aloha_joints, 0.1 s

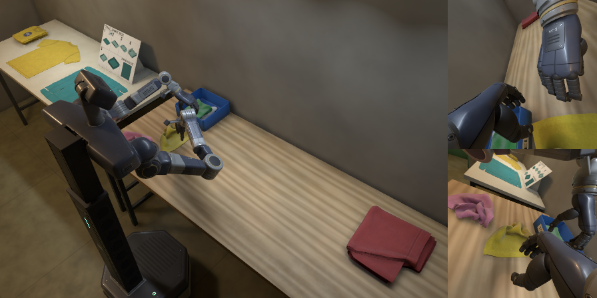R joints 22 63 -75 90 68 -66 0, 469 54 925, -9 5 -99, 47 88 1, 46, tips 15 16 125, 21 78 126, 4 78 125, -13 78 122, -27 80 109. L joints 27 63 -49 67 72 -83 -41, 594 117 960, 0 -1 -100, -41 91 -1, 47, tips 15 -16 124, 21 -77 125, 4 -78 125, -13 -78 122, -27 -80 110. Torso joints 574. Base. Camera -460 -1228 2305, 50 52 -69, 68 -73 -6
[0.467, 1.104, -0.855, 1.167, 1.250, -1.454, -0.715, 0.49, 0.015, -0.016, 0.124, 0.021, -0.077, 0.125, 0.004, -0.078, 0.125, -0.013, -0.078, 0.122, -0.027, -0.080, 0.110, 0.382, 1.102, -1.313, 1.565, 1.188, -1.146, 0.004, 0.48, 0.015, 0.016, 0.125, 0.021, 0.078, 0.126, 0.004, 0.078, 0.125, -0.013, 0.078, 0.122, -0.027, 0.080, 0.109, 0.574, 0.000, 0.000, 0.000]

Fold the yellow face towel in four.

[0.454, 1.110, -0.849, 1.115, 1.291, -1.480, -0.824, 0.48, 0.015, -0.017, 0.124, 0.021, -0.077, 0.125, 0.004, -0.077, 0.125, -0.013, -0.078, 0.122, -0.027, -0.080, 0.110, 0.335, 1.086, -1.330, 1.535, 1.213, -1.126, -0.109, 0.49, 0.015, 0.016, 0.125, 0.021, 0.078, 0.126, 0.004, 0.078, 0.125, -0.013, 0.078, 0.122, -0.027, 0.080, 0.109, 0.573, 0.000, 0.000, 0.000]
